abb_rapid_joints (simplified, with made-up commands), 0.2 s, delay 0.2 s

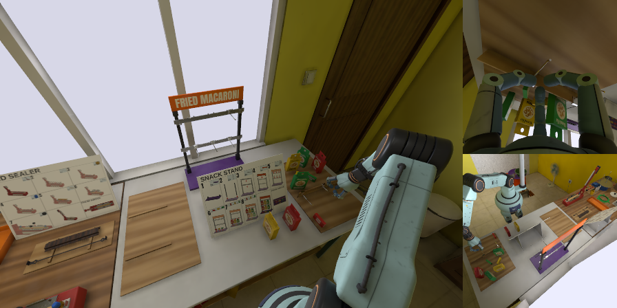R joints 60 56 81 -145 -35 2, 369 -516 855, 32 -1 -95, -1 100 -2, 14, tips 0 -15 132, 13 8 132, -13 8 132. Torso joints 318. Base. Camera 47 180 1578, 71 -26 -66, -35 -94 0
MoveAbsJ [59.6,56.2,81.0,-144.8,-35.2,2.0], v10, fine, tool0;
g_MoveTo 13.7;
Set_thumb [0.0,-14.7,132.4];
Set_index [13.2,7.7,132.2];
Set_middle [-12.5,7.5,132.5];
Set_torso [317.6];
Set_base [0.0,0.0,0.0];

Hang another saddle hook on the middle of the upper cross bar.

MoveAbsJ [59.5,58.8,80.0,-145.1,-34.9,2.0], v60, fine, tool0;
g_MoveTo 13.3;
Set_thumb [0.0,-14.9,132.2];
Set_index [13.2,7.7,132.1];
Set_middle [-12.6,7.5,132.4];
